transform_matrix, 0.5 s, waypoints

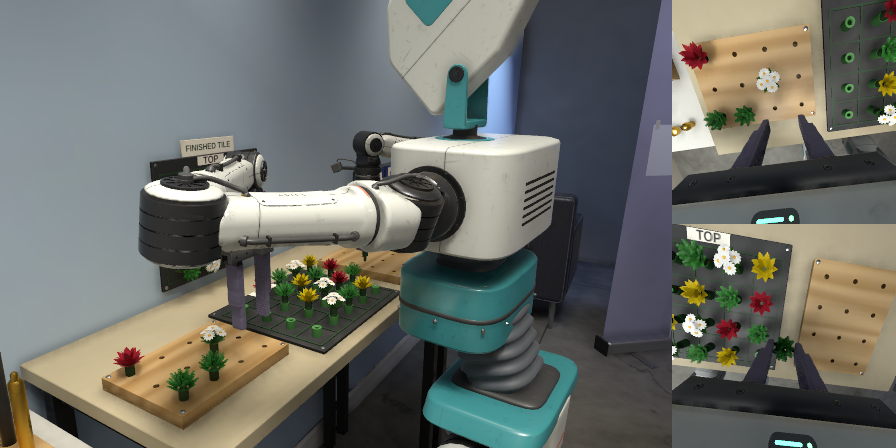R 403 -192 113, 1 0 -100, 10 -100 0, 37. L 326 285 109, 0 -1 -100, 10 -100 1, 53. Base. Camera -281 837 489, 58 -77 -25, -80 -60 0
right matrix: 0.995 0.099 0.012 0.403 0.099 -0.995 -0.003 -0.192 0.011 0.004 -1.000 0.113; gripper: 0.037
left matrix: 0.995 0.096 -0.001 0.326 0.096 -0.995 -0.009 0.285 -0.001 0.009 -1.000 0.109; gripper: 0.053
base: 0.000 0.000 0.000

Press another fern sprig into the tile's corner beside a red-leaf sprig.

right matrix: 0.995 0.101 0.002 0.337 0.101 -0.995 0.002 -0.141 0.002 -0.002 -1.000 0.105; gripper: 0.035
left matrix: 0.995 0.097 0.000 0.329 0.097 -0.995 0.001 0.371 0.000 -0.001 -1.000 0.101
